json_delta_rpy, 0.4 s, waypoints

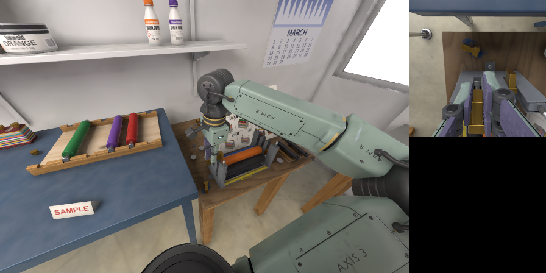R 547 -136 996, 0 0 -100, 99 14 0, 10. Base. Head -15 39. Camera 238 -23 1356, 74 -21 -64, -27 -96 0

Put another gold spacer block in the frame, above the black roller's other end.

{"arm": {"position": {"x": 0.5, "y": -0.1, "z": -7.6}, "rotation": {"roll": 1.1, "pitch": 0.2, "yaw": 0.5}, "grip": 0.00}, "base": {"forward": 0.1, "left": 0.1, "turn_left": 0.0}}
